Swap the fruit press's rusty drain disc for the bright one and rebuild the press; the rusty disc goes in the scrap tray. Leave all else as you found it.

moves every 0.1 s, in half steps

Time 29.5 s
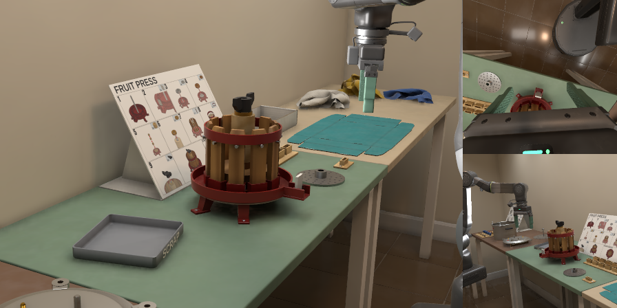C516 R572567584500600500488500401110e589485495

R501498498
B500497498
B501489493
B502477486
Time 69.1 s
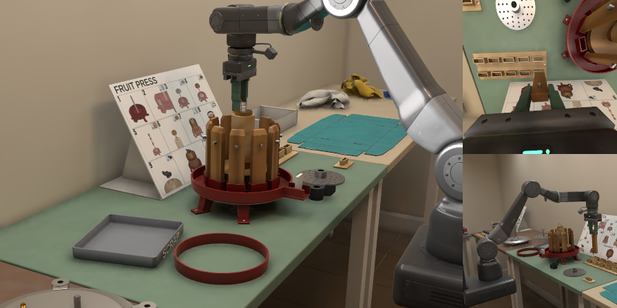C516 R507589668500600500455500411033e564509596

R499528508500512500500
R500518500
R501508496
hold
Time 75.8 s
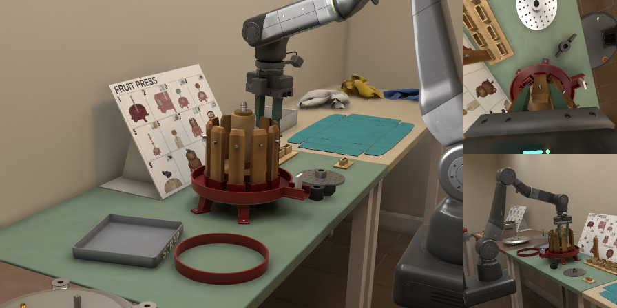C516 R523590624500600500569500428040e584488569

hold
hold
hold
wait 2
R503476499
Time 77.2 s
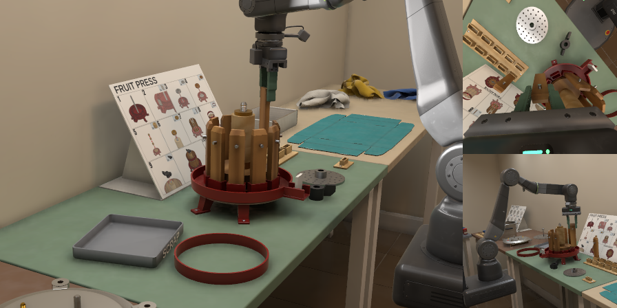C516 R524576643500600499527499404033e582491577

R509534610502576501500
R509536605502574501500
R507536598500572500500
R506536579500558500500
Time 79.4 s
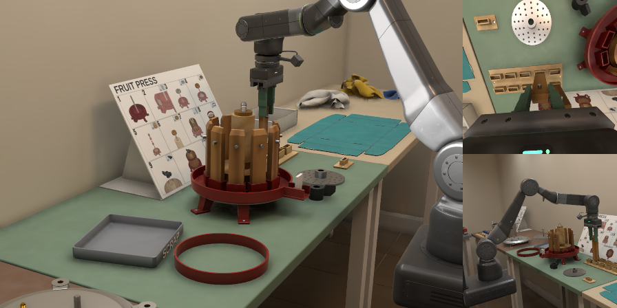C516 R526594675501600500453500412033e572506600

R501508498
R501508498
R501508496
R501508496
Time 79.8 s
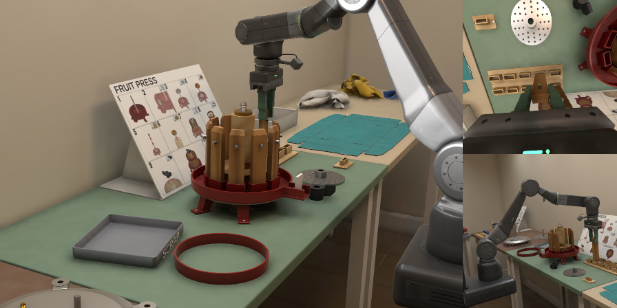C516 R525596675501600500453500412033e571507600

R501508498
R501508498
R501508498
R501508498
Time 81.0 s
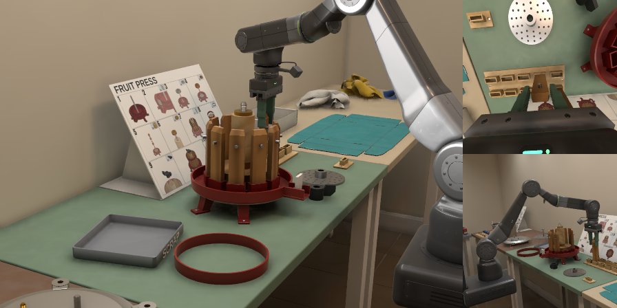C516 R525600675501600500453500412040e570508601

hold
hold
hold
hold
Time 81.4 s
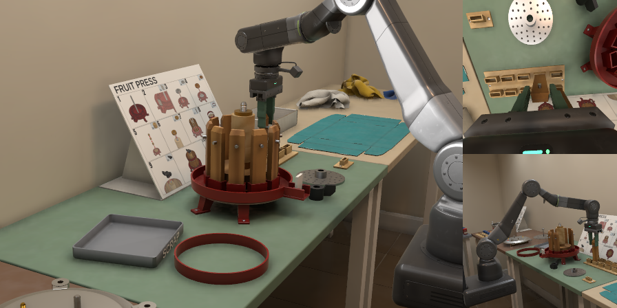C516 R525601675501600500453500412040e570508601

R501472498
R499448496
R502438482500496500500
R503446463500490500500
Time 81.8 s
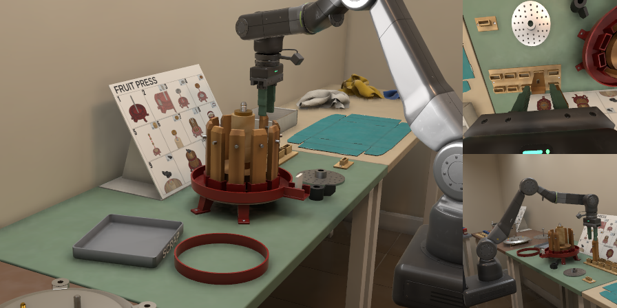C516 R526591672501600500455500411040e572505598

R503454433500480500500
R506464402500472500500
R506466383500468500500
R507464375500466500500
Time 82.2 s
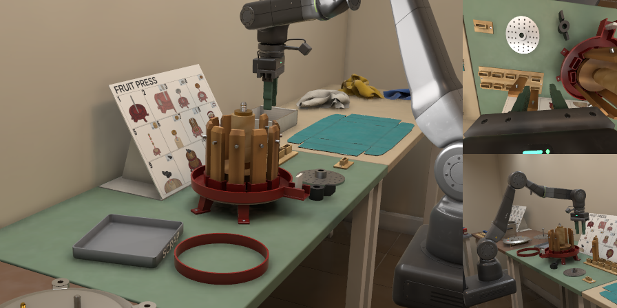C516 R527583652501600500474501403040e579495584

R506464372500464500500
R506464372500464500500
R506466377498466499500
R508468384498468499500
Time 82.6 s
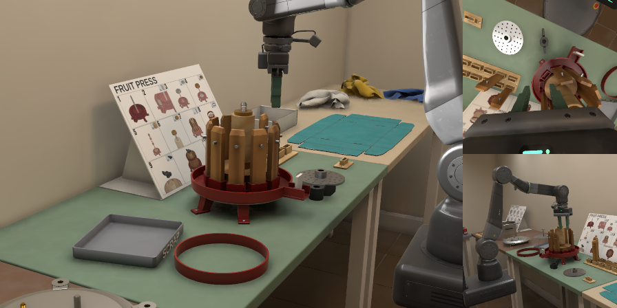C516 R528576625500600501500501400040e590486567

R507480405498472499500
R504494429497480501500
R502514460497488501500
R502526484
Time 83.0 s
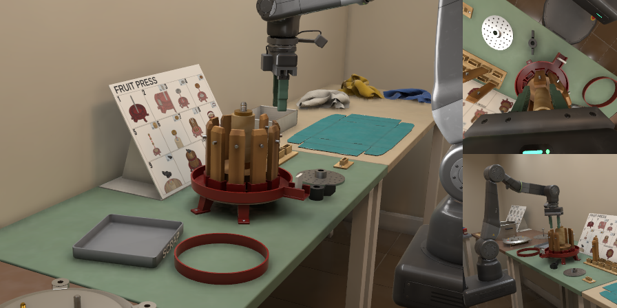C516 R529576612500600500513500401040e597483559

R499522496
R500510500500500500500
hold
hold
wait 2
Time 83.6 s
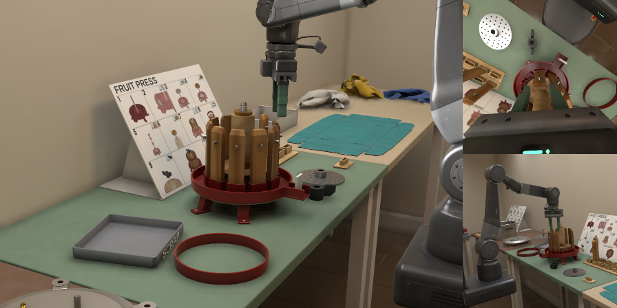C516 R529578612500600500514500401040e596483559

hold
hold
R502500501
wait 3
R503514499
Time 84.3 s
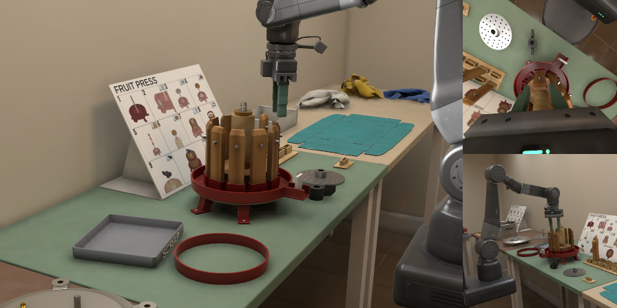C516 R529578612500600500514500401040e596483559

R502530501
R502540501
R500540500
R500534500
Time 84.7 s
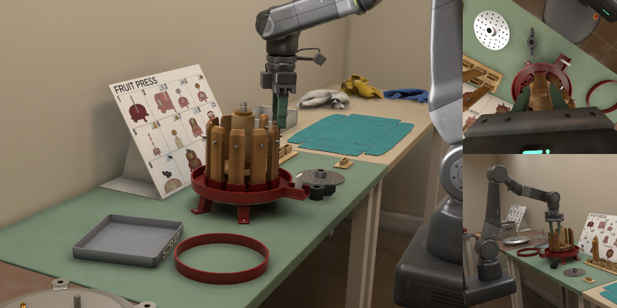C516 R529586612500600500513500401040e593484561

R500526500
R503514499
hold
hold
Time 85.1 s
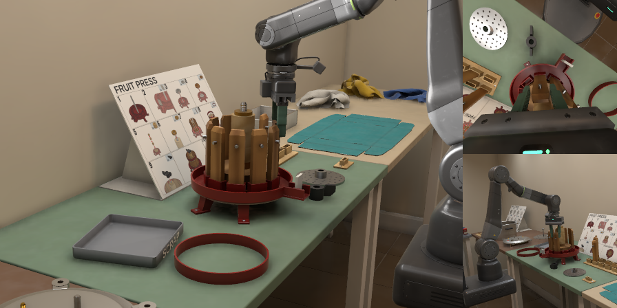C516 R529590612500600500513500401040e591485562

R500500500500500500460
hold
hold
hold
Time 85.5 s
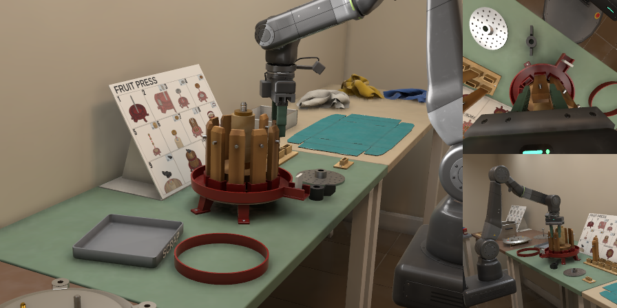C516 R529590612500600500513500401040e591485562

hold
hold
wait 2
R503478499
R503458499
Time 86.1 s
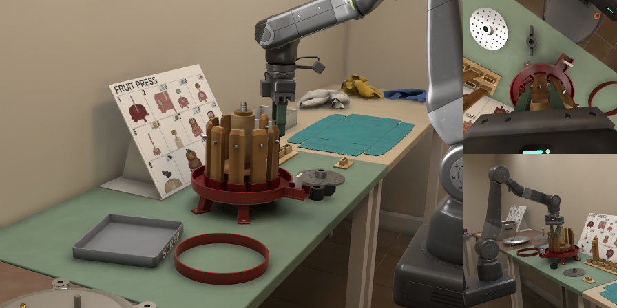C516 R529589612500600500514500401033e592484562

R501448503500502500500
R498450512500506500500
R494466534500512500500
R490484558500520500500
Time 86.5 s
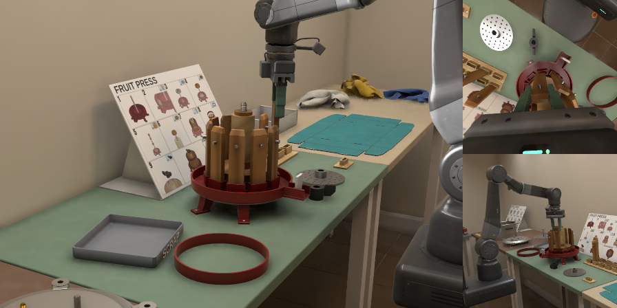C516 R528579616500600500509500400033e594484561

R484500586500530500500
R479506605500538500500
R477512615502540501500
R480518614502540501500
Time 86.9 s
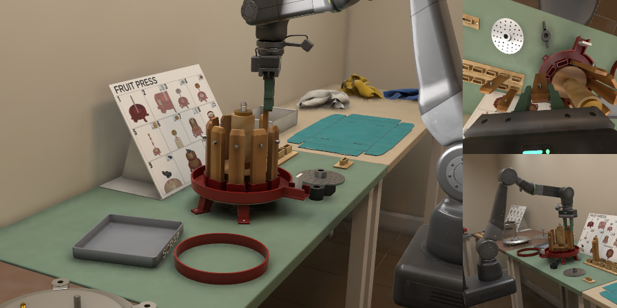C516 R524580637500600499483500401033e583490574

R481524610502540501500
R482528602502538501500
R487532578502530501500
R492534552502520501500
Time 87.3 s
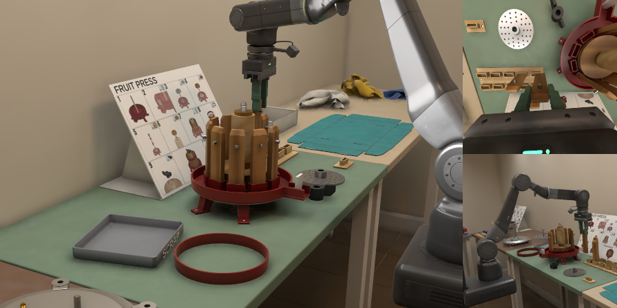C516 R519586659500600500457500410033e573499589

R497534526500510500500
R499530508500504500500
R500518500
R501508498
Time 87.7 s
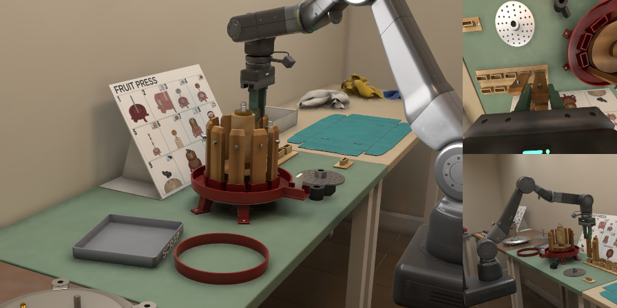C516 R519593663500600500453500412033e571503592

hold
hold
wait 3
R501496496
hold
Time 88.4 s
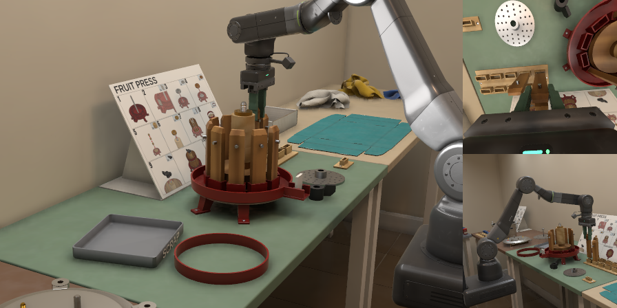C516 R519593662500600500453500412033e571503592

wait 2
R501500496
R503502497
R503506497
R503508499
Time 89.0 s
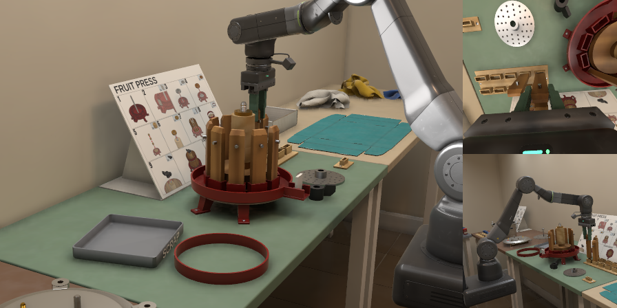C516 R519594662500600500453500412033e571502592

R501508498
R501508498
R501508498
R501508498
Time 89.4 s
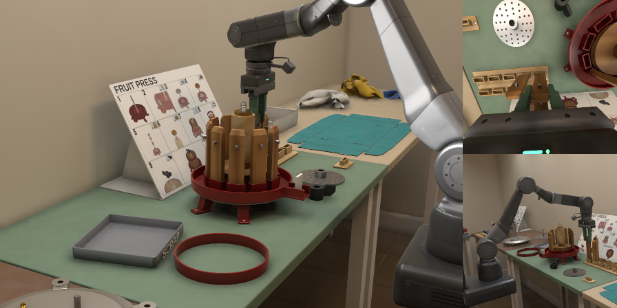C516 R519596662500600500453500412033e570503593

R501508498
R501508496
R501510496
R501510498
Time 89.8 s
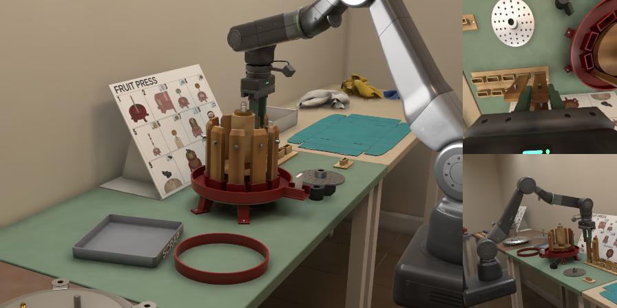C516 R519598662500600500453500412033e570504593

R501508498
R501506498
R501506498500500500510
R501504498500500500507
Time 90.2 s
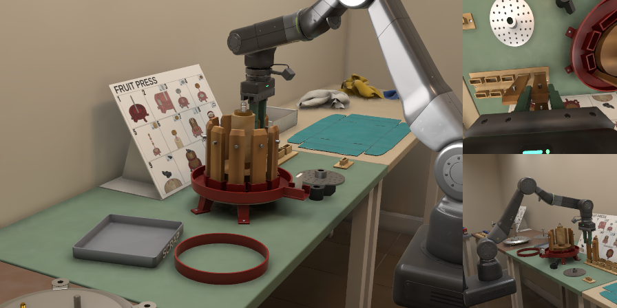C516 R519600662500600500453500412033e569504594

hold
hold
hold
hold
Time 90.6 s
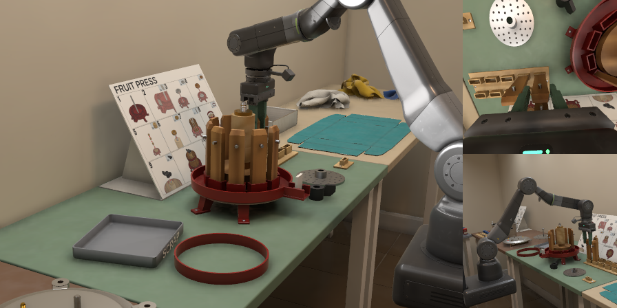C516 R519601662500600500453500412040e569504594

hold
hold
hold
hold
R501476498
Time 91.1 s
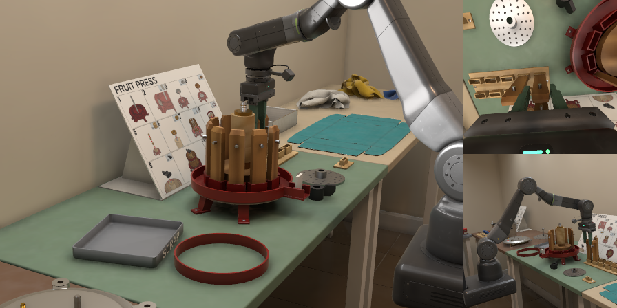C516 R519601662500600500453500412040e569504594

R501454496500502500530
R503446492499508497500
R503452486496516492500
R504472476490534486500
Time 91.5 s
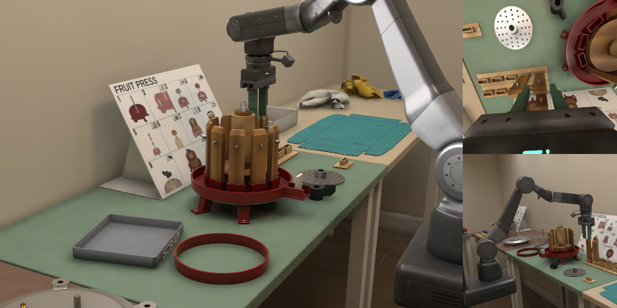C516 R519591661503600499448500415052e571502592

R507492462483550481500
R506502453478560479500
R505500451475566480500
R506502449475566482500
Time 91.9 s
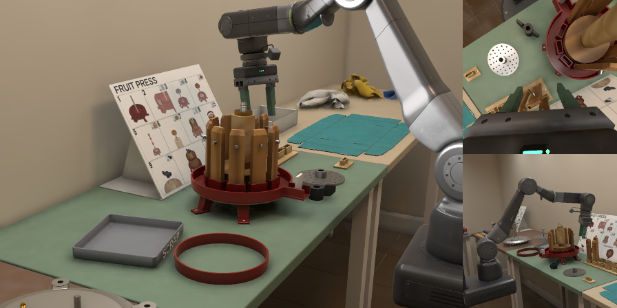C516 R520590652513597480417500444070e567505594

R504500448471566485500
R499500449469566491500
R499500451468566495500
R497500450467566499500
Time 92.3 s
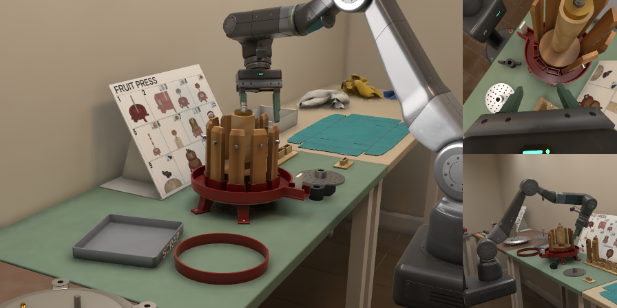C516 R521591642504589455400500490070e569506597

R494498451467566503500
R493498455468566506500
R493498455471566511500
R490496456471568515500
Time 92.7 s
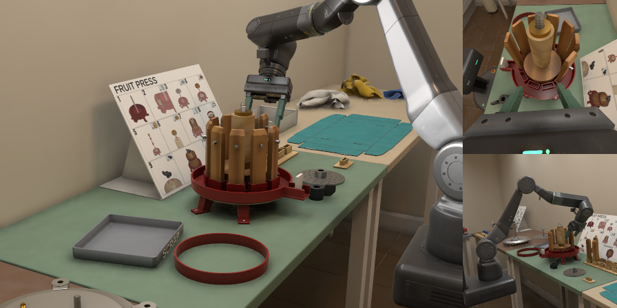C516 R519591632475576440408500539070e577501597

R490494456473564516500
R487488447480550514500
R485484437488534510500
R481492440495518507500
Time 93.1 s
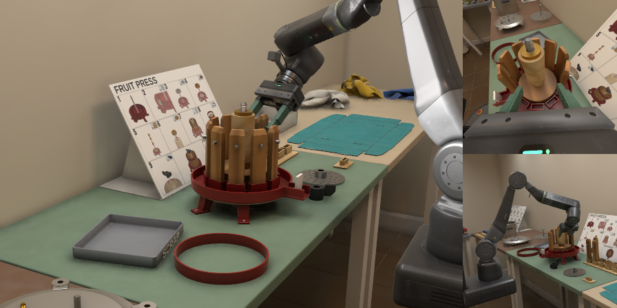C516 R516589621445562444429501570070e586494589

R481506453
R483516466
R486520480
R491516488
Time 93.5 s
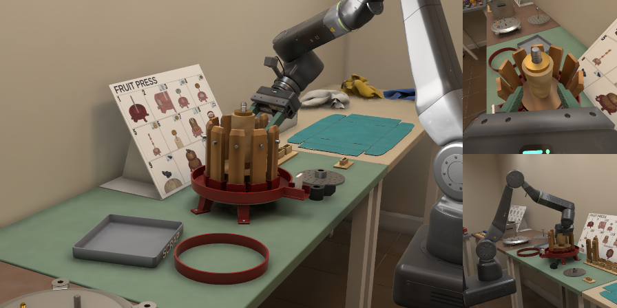C516 R512592613443561445431500572070e585493586

hold
R501500498
hold
hold
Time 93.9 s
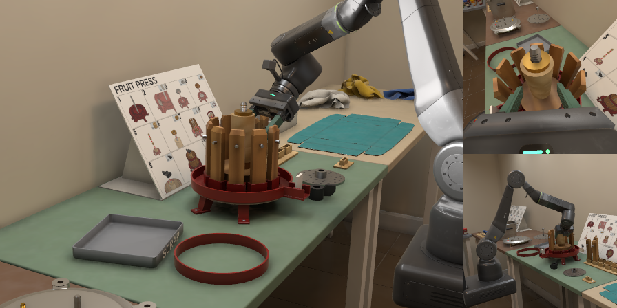C516 R512593613443561445431500572070e584493587

R496510492
R490524486
R485530484
R485528484
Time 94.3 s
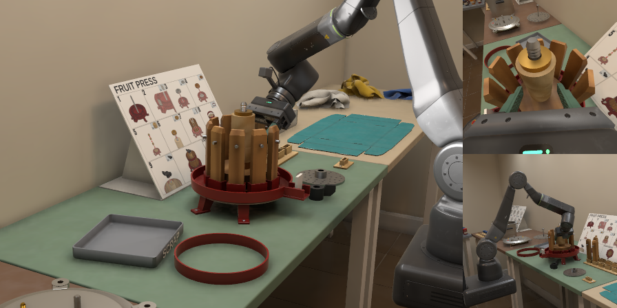C516 R509598610443561445431500572070e582495588

R486526484
R488520485
R495510492
R499502496
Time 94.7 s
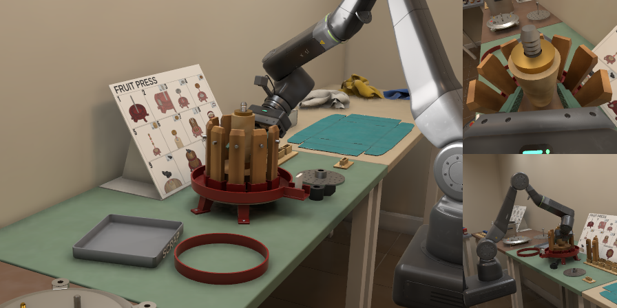C516 R507602608443561445431500572070e579496588

hold
R501498498500500500460
R501500498500500500460
R501500498500500500460
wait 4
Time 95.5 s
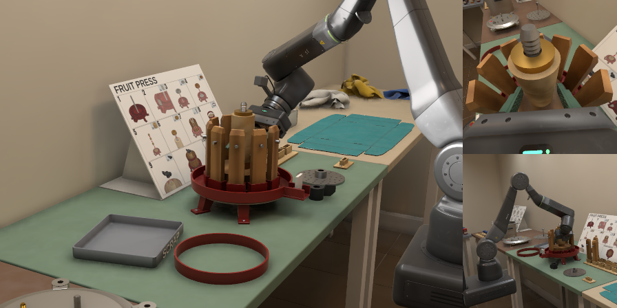C516 R507602608443561445431500572070e579497589

hold
R503498499500500500460
R503498499500500500490
R501500498500500500490
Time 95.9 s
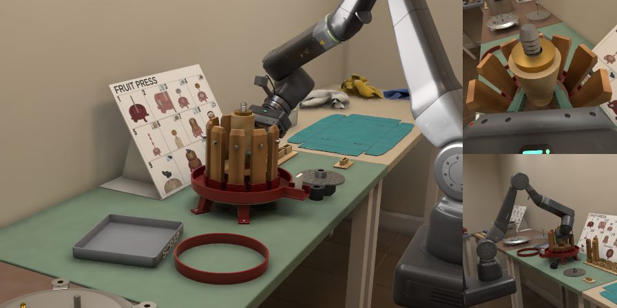C516 R507602608443561445431500572050e579497589

R501500498500500500490
hold
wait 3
R501478498
R501456498
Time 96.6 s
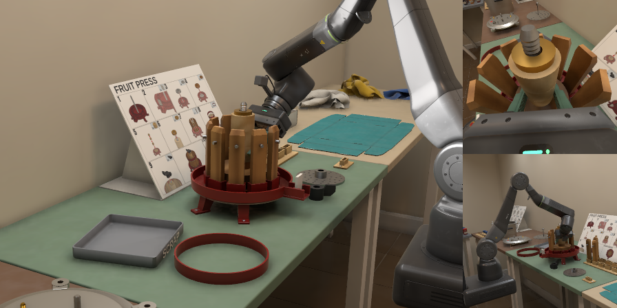C516 R507600608443561445431501572050e579496588

R501430496
R501414498
R503402499
R503398499
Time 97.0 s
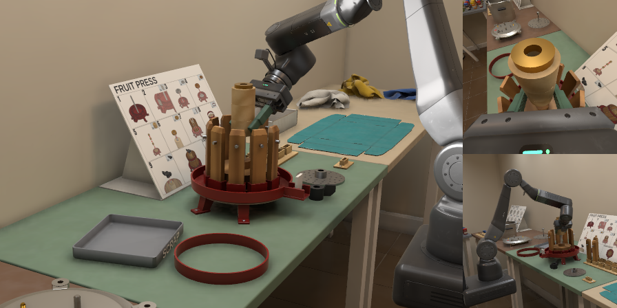C516 R507583608443562445431500572050e586490581

R501404498
R501414498
R503434492
R506454483500502500500
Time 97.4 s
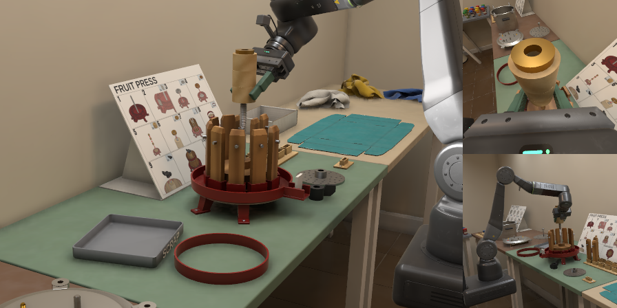C516 R507566608443562445431500572050e593487574

R508480467500506500500
R515502448500510500500
R520520428499514502500
R522532415500516500500
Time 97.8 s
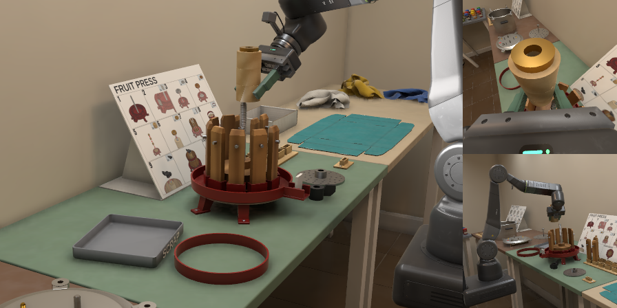C516 R510565598439561449436500577050e600483565

R524544409500518500500
R524554411500518500500
R524564415500518500500
R522572423500520500500
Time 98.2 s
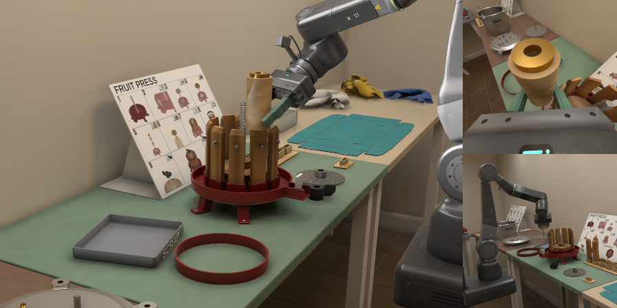C516 R515577579433562458447501585050e608481555

R519580430500520500500
R518588438500520500500
R515594448500518500500
R513598454500518500500
